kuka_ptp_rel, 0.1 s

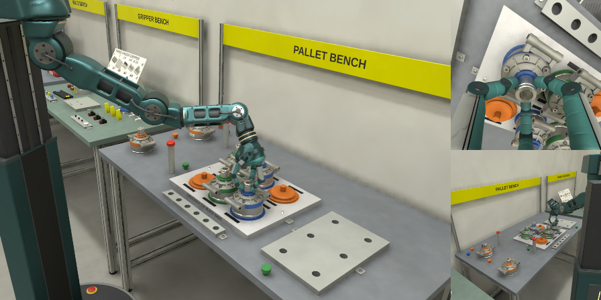R joints -24 53 41 -33 -71 -122, 649 190 99, -1 -1 -100, -87 49 0, 29, tips 0 -23 152, 21 12 152, -19 11 152. Torso joints 762. Base. Camera 990 -950 764, -32 85 -41, 93 36 2

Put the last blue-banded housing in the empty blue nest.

PTP_REL {A1 -0.07, A2 -0.37, A3 1.90, A4 0.25, A5 -1.32, A6 -0.82}
GRIP(36.1)
SET_thumb({thumb_x 0.0, thumb_y -4.8, thumb_z 0.0})
SET_index({index_x 4.5, index_y 2.3, index_z 0.0})
SET_middle({middle_x -4.9, middle_y 2.7, middle_z 0.0})
